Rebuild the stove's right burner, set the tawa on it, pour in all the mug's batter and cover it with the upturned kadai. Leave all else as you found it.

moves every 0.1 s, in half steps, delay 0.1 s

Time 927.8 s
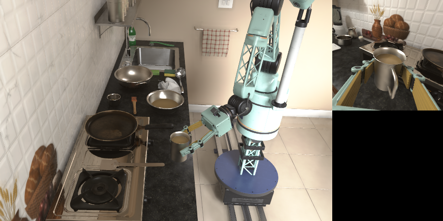C533 R520711514419538456453502588077e611570591

R419458536495506502500
R416468537495508502500
R415472538494508499500
R415476538494510499500
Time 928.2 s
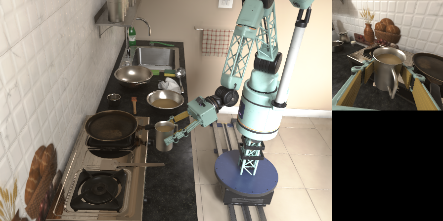C533 R502704522417537459458505590077e603567600

R413478539494510499500
R415484536494510499500
R412486536492512498500
R412492536491512500500
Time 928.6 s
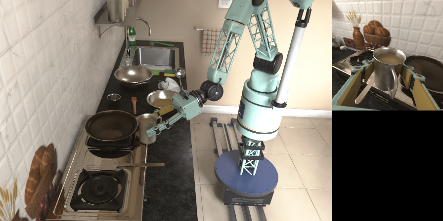C533 R483700529415537464465511593077e594567606

R411494538491514500500
R412498536489514499500
R415500536490516497500
R415502536490516497500
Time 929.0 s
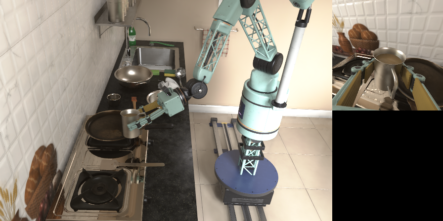C533 R463700538412537470475518595077e585571609

R418502533490516497500
R429500530489512499500
R446502523491510500500
R466500516
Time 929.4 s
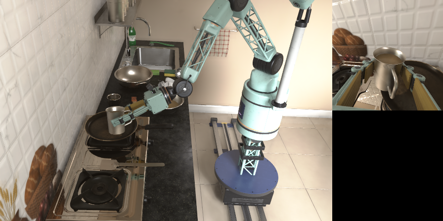C533 R448701544410537476485525596077e577575612

R480498507498504499500
hold
R500498500500502500500
hold
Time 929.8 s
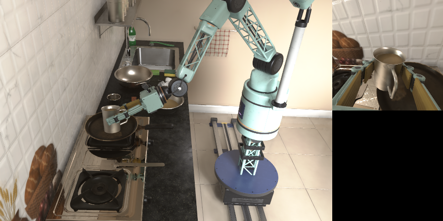C533 R445701545410538478487526596077e576576612

hold
hold
hold
hold
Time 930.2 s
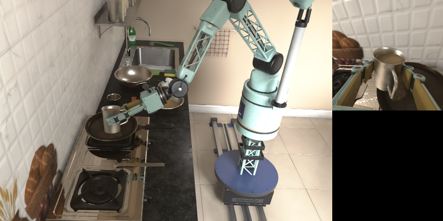C533 R445701545410537478487526596077e576576611

hold
hold
hold
hold
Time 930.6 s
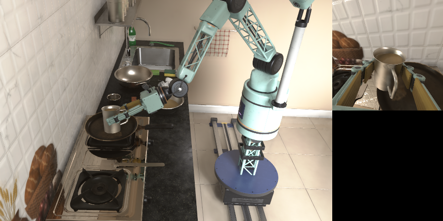C533 R445701545410537478487526596077e576576611

hold
hold
hold
R500498500496502500500
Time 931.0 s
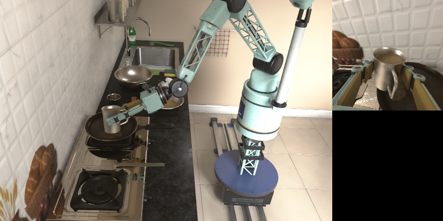C533 R445701545410537478487526596077e576576611

R499496497489504499500
R498496495481506497500
R499496493476510494500
R497496494474510493500
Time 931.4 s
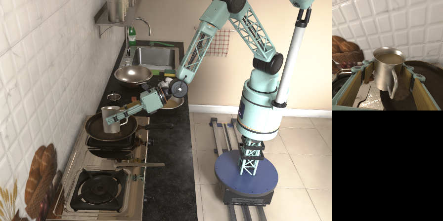C533 R444701544410537477493538592077e576577611

R497496494476510494500
R497498496476510494500
R498498495475510496500
R497498496478508495500
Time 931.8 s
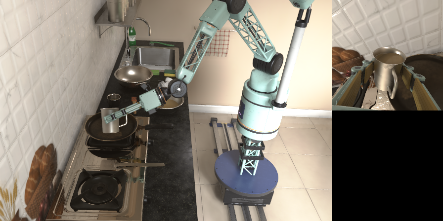C533 R444701543410537478502555584077e575577610

R498498499481508497500
R498498499481508497500
R499498497481508497500
R496500498482508495500
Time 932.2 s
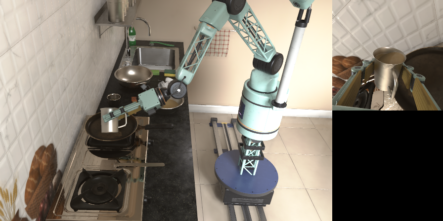C533 R443701542410537478508566575077e575578610

R498500499481506494500
R497500501481506494500
R497500501481508497500
R497502501481508497500
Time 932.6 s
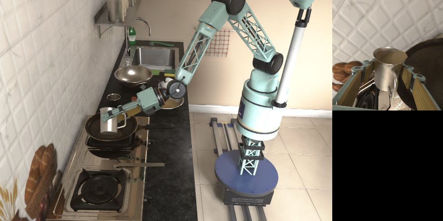C533 R442702542410537477515575564077e574579610

R497502501481508497500
R496502503481508497500
R496504503482508495500
R496504503482508495500
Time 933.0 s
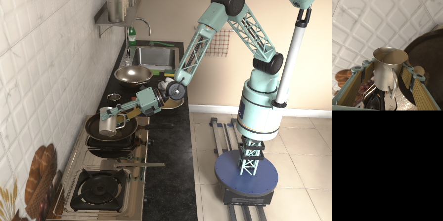C533 R441703542410537478521583552077e574580610

R498504504481506494500
R498504504480506496500
R495504504481508497500
R496504503482508495500
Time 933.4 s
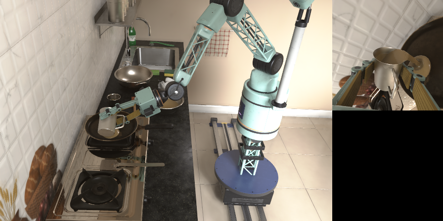C533 R440704543410537477527589538077e572581610

R498506504482508495500
R497504505482508495500
R497504505481508497500
R497502505480508496500
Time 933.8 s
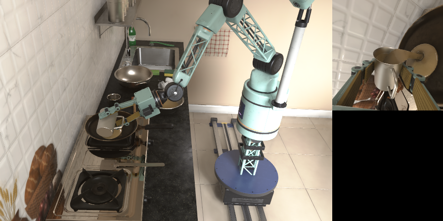C533 R440705544410537478532592524077e572582610

R497502505480506496500
R496502507482506495500
R497500505482508495500
R497498505481508494500
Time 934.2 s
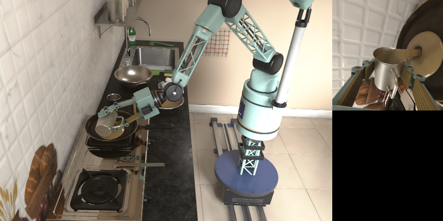C533 R439706545410537477536593509077e571582610

R496498507478510495500
R494498511476510494500
R496498511472510494500
R495498513468512492500
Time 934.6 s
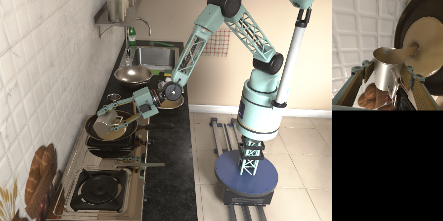C533 R438706547410537477540591488077e570581612

R494496515468514492500
R493496517466514491500
R495496518465514493500
R495496518465514493500
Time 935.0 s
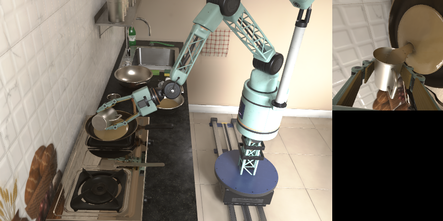C533 R436705550410537477543582462077e569581614

R496496516466514491500
R498494517466514491500
R498494517466514491500
R497494519466514491500
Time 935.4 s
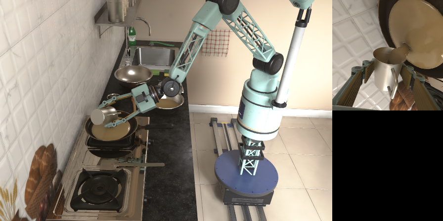C533 R436704554410537477543565437077e569579616

R497496519468514492500
R497496514474512493500
R498498508481508497500
R500498504489504499500
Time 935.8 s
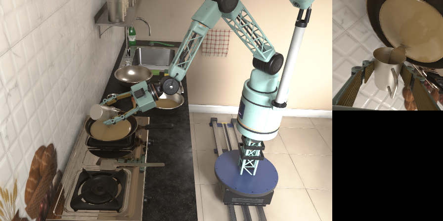C533 R435704557410537478540549422077e568578618

R502498501
hold
hold
hold
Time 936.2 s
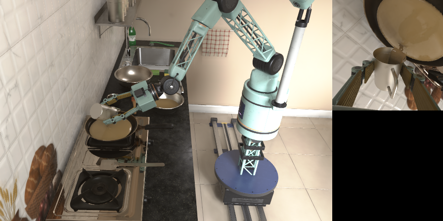C533 R435704557410537477539548421077e568578618

hold
hold
hold
hold
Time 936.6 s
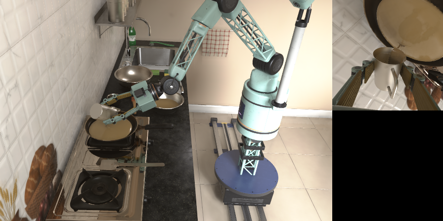C533 R435704557410537477539548421077e568578618

hold
hold
hold
hold
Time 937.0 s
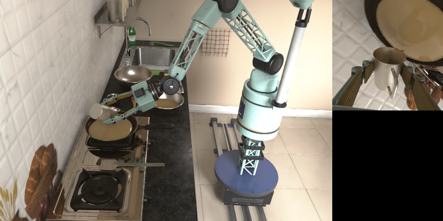C533 R435704557410537477539548421077e568578618

hold
hold
hold
hold
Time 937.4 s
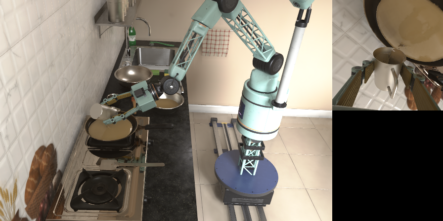C533 R435704557410537477539548421077e568578618

hold
hold
hold
hold
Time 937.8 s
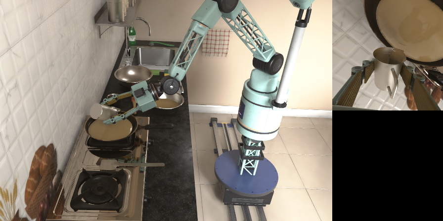C533 R435704557410537477539548421077e568578618

hold
hold
hold
hold
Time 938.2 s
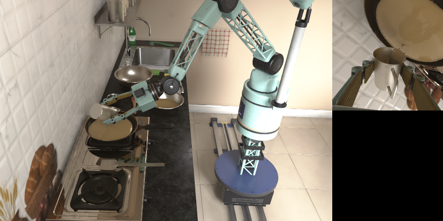C533 R435704557410537477539548421077e568578618

hold
hold
hold
hold
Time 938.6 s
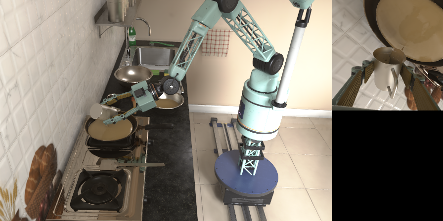C533 R435704557410537477539548421077e568578618

hold
hold
hold
R500500496508498502500
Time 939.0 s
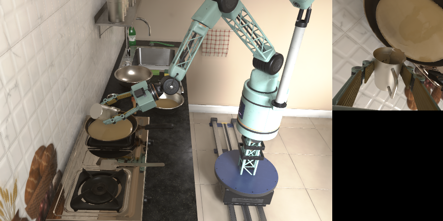C533 R435704557410537477539548421077e568578618

R500502491518494505500
R504504484530488507500
R504504480540484510500
R505504478548480512500
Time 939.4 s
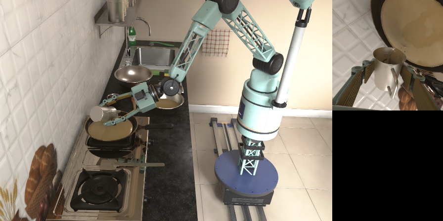C533 R436704554410537478542565437077e569579616

R506506476550478513500
R509506475554478513500
R510504473556476514500
R512500474558476515500
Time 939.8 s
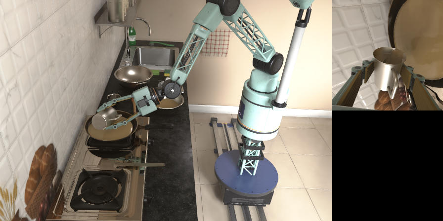C533 R437706548410537478542588477077e570581613

R512496477559476516500
R511494479560476515500
R515490481558476515500
R533488477551476514500
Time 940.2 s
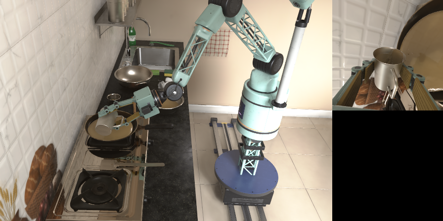C533 R440705544410537478531592525077e572581610

R554486468547478514500
R575486459540480515500
R591486454534480514500
R602488455534480514500
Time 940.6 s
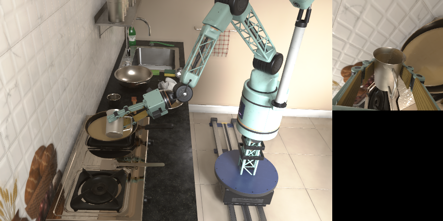C533 R455702536410535474515581557077e581577606

R604494456534478512500
R604498456536476513500
R604500459538476514500
R605506462540474515500
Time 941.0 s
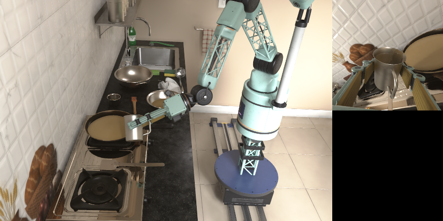C533 R478701527411533468495563578077e592572601

R604510463542474516500
R606512464540474515500
R606516464540474515500
R603524465537474516500
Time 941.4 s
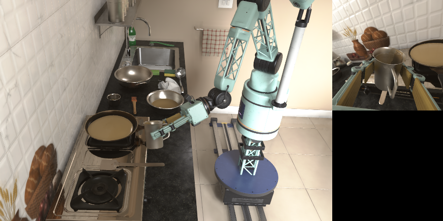C533 R501704519414534461473534590077e603570596

R601534466536476513500
R594546469533480511500
R586556472527482510500
R570568476519486508500
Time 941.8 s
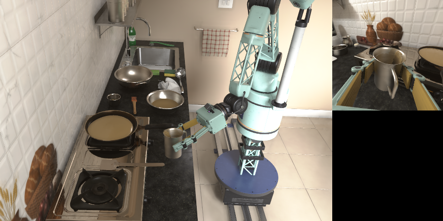C533 R521713512417536457457508590077e611573587

R551578482513490505500
R529590488508494502500
R512598495504496500500
R503602499
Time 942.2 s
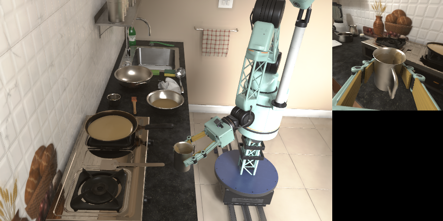C533 R529732510418536455452501588077e611587574

R500600500
R500588500
R500572500
R501544503
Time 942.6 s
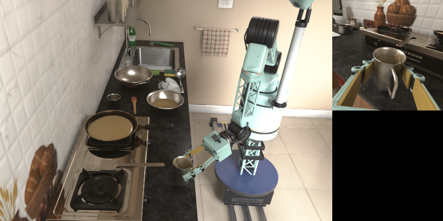C533 R529751510418536455452501588077e606604564

R499522502503500499523
R499508502
hold
hold
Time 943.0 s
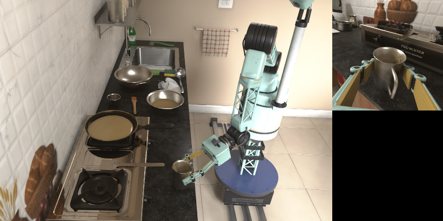C533 R528754510418537455452500588094e605606563

hold
hold
hold
hold
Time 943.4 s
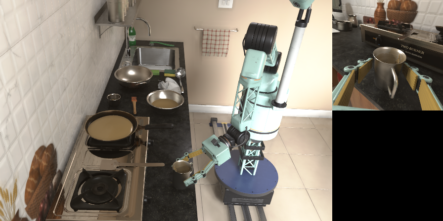C533 R528754510419537455452500588100e605606563

hold
hold
hold
R516480509
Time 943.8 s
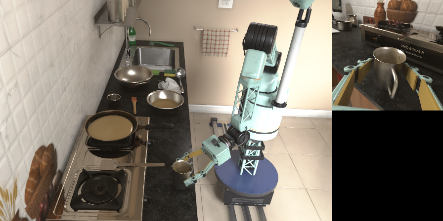C533 R528754510419537455452500588100e605606563

R532458517
R546434525
R544424528500502500460
R539424546495506502460
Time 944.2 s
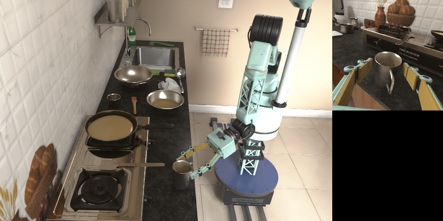C533 R537742515419537455452500588100e612594568

R525436568490514501460
R508454586485520503460
R500462600481526506460
R491468609477528508469
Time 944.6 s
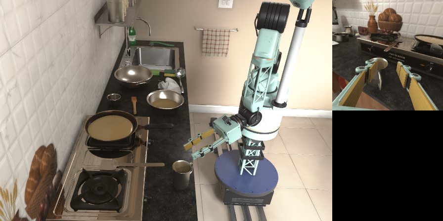C533 R540730533414532461462510592060e616586573

R485472610476530510500
R478480611477532508500
R475484609476536510500
R471488612475536509500
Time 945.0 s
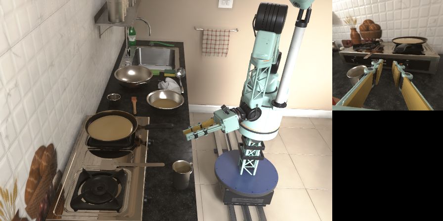C533 R536725556406523475481525595032e613588572

R468494610475536509500
R463496610475538509500
R461498609475538509500
R460500611472538510500
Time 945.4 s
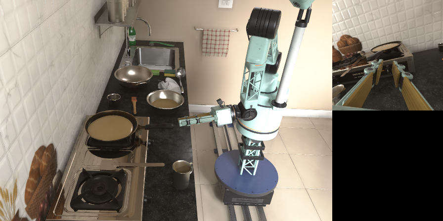C533 R529724580401516494502543590032e605594571

R459502610472538510500
R456502606473540508500
R453502607473540508500
R453504607471540507500
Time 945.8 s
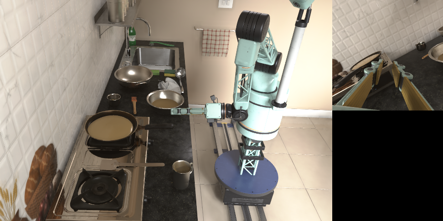C533 R520724603402511517520561576032e594597575

R453506607471540507500
R453504607471538507500
R454506605469538506500
R452506606469538506500
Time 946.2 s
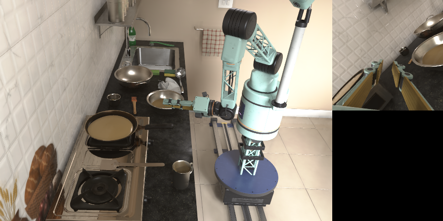C533 R509725625409513540534578553032e581596585

R453504604469538506500
R453504604469538506500
R453502604469538506500
R451504603469538506500
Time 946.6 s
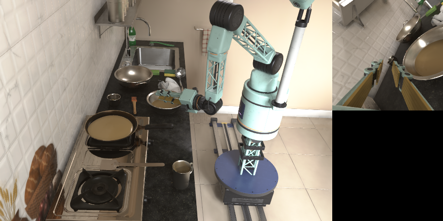C533 R499726648423520560541588523032e569591601

R451502603468538505500
R454500602468538505500
R453500604468536505500
R451502603467536507500
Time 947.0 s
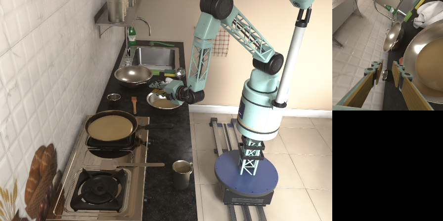C533 R489726670441532574538592491032e560584622

R453500604467536507500
R454500602467536507500
R456500597469534506500
R464498574477526505500
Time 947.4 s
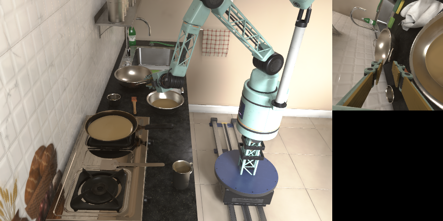C533 R479727692460548578527588460032e555578643

R476498548484516505500
R489498524491508504500
hold
R501500498500498500500
